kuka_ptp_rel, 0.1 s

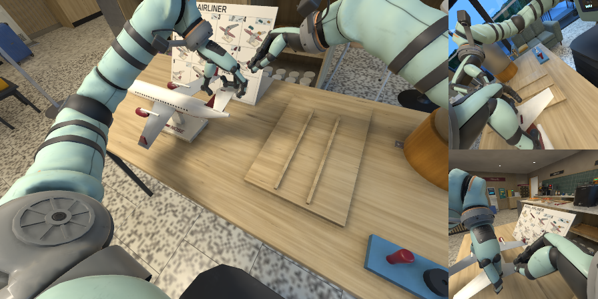R joints 101 16 -54 61 118 -61 51, 533 220 247, -48 57 -67, 77 64 0, 0, tips 11 34 104, 18 40 105, 3 41 105. L joints 58 68 -13 100 148 -117 14, 473 265 198, -15 -1 -99, -29 96 3, 38, tips 13 -5 96, 13 -74 97, 5 -36 62. Torso joints 181. Base. Head 32 42. Camera 170 46 471, 48 39 -79, 52 -85 -11

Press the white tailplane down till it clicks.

L: PTP_REL {A1 0.15, A2 0.11, A3 -0.06, A4 -0.01, A5 0.16, A6 -0.03, A7 0.08}
L: GRIP(38.8)
